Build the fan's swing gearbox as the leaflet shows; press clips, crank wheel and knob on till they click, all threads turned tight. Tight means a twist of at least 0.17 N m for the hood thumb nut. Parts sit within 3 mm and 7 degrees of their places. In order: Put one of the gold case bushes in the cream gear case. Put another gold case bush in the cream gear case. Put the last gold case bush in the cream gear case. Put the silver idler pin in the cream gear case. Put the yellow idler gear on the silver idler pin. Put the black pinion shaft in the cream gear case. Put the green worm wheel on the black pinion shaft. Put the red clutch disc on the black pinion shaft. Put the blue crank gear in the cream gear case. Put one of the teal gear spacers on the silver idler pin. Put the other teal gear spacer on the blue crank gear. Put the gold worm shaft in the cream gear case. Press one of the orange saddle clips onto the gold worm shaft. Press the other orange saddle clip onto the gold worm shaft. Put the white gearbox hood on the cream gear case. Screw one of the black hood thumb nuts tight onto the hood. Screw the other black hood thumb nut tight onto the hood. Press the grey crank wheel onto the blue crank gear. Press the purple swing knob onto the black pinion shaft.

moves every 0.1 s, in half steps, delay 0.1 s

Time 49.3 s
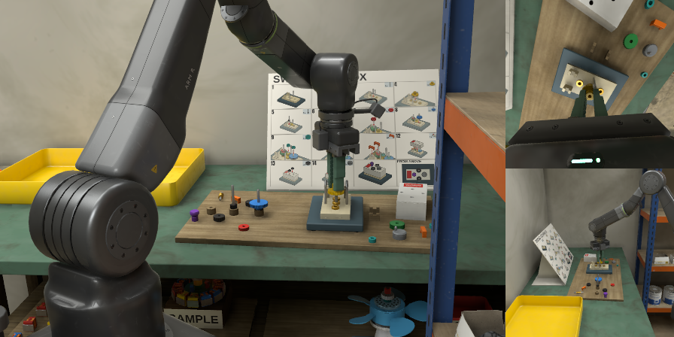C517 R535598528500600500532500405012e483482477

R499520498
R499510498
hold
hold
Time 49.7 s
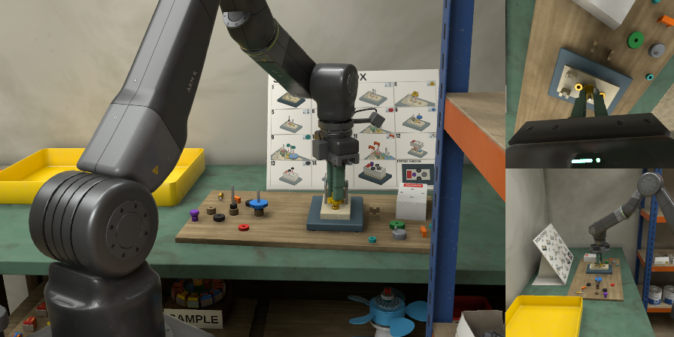C517 R535600528500600500532500405012e483483478

R501500498498500499510
R501500498500500500507
hold
hold
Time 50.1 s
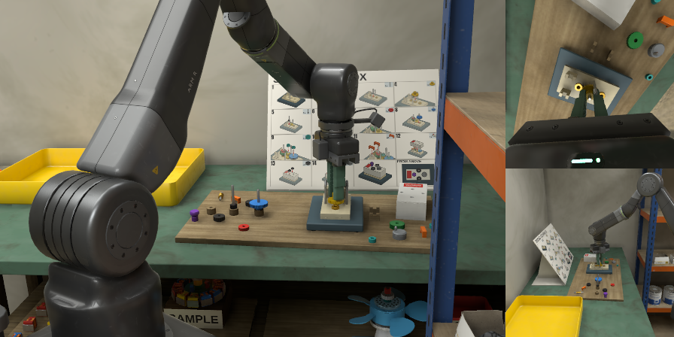C517 R535600528500600500532500405019e484483478

hold
hold
R498486499
R498464499
R496440499
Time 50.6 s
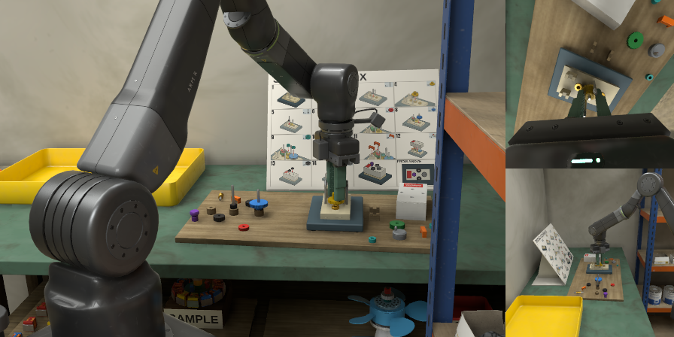C517 R535599528500600500532500405019e483482477

R490420499500502500500
R472422502500506500500
R448444507500512500500
R425474513498518499500
